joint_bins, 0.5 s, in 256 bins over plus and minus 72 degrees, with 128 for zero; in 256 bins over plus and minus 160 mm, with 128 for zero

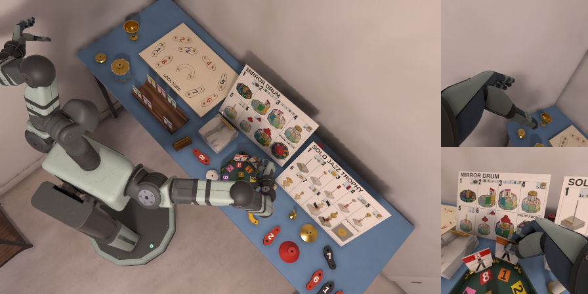R joints 135 61 -42 86 -60 -10 -7, 428 -503 158, 32 66 -68, 90 -43 1, 0, tips 13 32 104, 21 42 106, 6 43 105, -9 36 47. L joints 159 -10 -91 138 -77 12 39, 387 428 489, 83 -31 -46, -38 -92 -8, 81, tips 13 10 103, 18 -89 104, 3 -89 105, -11 -90 102. Torso joints 763. Base. Camera -100 -440 1586, 34 7 -94, 44 -89 9

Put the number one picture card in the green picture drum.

120 134 139 122 132 127 126 0 128 128 128 128 128 128 128 128 128 128 128 128 128 128 128 128 128 128 128 255 128 128 128 128 128 128 128 128 128 128 128 128 128 128 128 128
